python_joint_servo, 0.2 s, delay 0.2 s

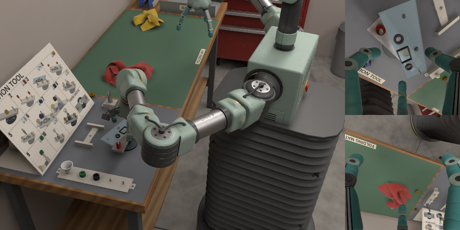R joints 112 41 -77 109 -118 141 110, 410 -191 1058, 0 0 -100, 0 100 0, 142, tips 0 -82 147, 71 41 147, -71 41 147. L joints 101 70 -94 120 -116 92 27, 453 317 891, 24 -17 -96, 97 8 23, 88, tips 0 53 147, 45 -26 147, -45 -26 147. Torso joints 249. Base. Camera -160 1190 1784, 35 -70 -63, -90 -45 0
right.servo_j([1.960, 0.713, -1.347, 1.901, -2.065, 2.454, 1.922])
right.gripper.move(0.142)
right.move_thumb(0.000, -0.082, 0.147)
right.move_index(0.071, 0.041, 0.147)
right.move_middle(-0.071, 0.041, 0.147)
left.servo_j([1.755, 1.216, -1.643, 2.091, -2.022, 1.601, 0.466])
left.gripper.move(0.088)
left.move_thumb(0.000, 0.053, 0.147)
left.move_index(0.045, -0.026, 0.147)
left.move_middle(-0.045, -0.026, 0.147)
torso.move(0.249)
base.move(0.000, 0.000, 0.000)

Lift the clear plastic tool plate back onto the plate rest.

left.servo_j([1.820, 1.089, -1.703, 1.983, -2.023, 1.767, 0.305])
left.gripper.move(0.096)
left.move_thumb(0.000, 0.056, 0.147)
left.move_index(0.048, -0.028, 0.147)
left.move_middle(-0.048, -0.029, 0.147)
